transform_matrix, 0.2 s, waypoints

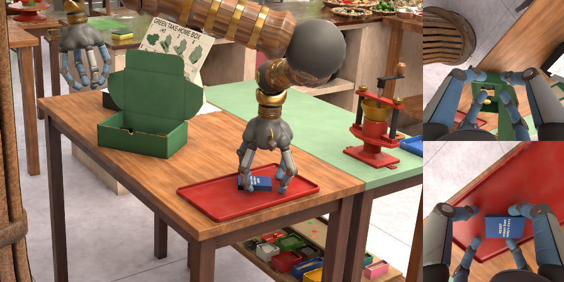R 576 -319 23, 0 0 -100, 4 100 0, 94, tips 0 -57 179, 58 0 179, 1 57 179, -58 0 179. L 476 300 167, 6 -16 -98, 29 95 -14, 50, tips 0 35 179, 35 0 179, 0 -35 179, -34 0 179. Base. Camera -630 -1225 724, 69 63 -37, 69 -73 4
right matrix: -0.999 0.037 0.001 0.576 0.037 0.999 0.001 -0.319 -0.001 0.001 -1.000 0.023; gripper: 0.094; thumb: 0.000 -0.057 0.179; index: 0.058 0.000 0.179; middle: 0.001 0.057 0.179; ring: -0.058 0.000 0.179
left matrix: -0.956 0.289 0.058 0.476 0.276 0.947 -0.164 0.300 -0.102 -0.141 -0.985 0.167; gripper: 0.050; thumb: 0.000 0.035 0.179; index: 0.035 0.000 0.179; middle: 0.000 -0.035 0.179; ring: -0.034 0.000 0.179
base: 0.000 0.000 0.000

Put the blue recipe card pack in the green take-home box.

right matrix: -0.999 0.036 0.000 0.561 0.036 0.999 -0.003 -0.304 0.000 -0.003 -1.000 0.023; gripper: 0.085; thumb: 0.000 -0.052 0.179; index: 0.054 0.000 0.179; middle: 0.000 0.052 0.179; ring: -0.052 0.000 0.179
left matrix: -0.956 0.289 0.058 0.476 0.276 0.947 -0.165 0.300 -0.103 -0.141 -0.985 0.167; index: 0.034 0.000 0.179; ring: -0.035 0.000 0.179
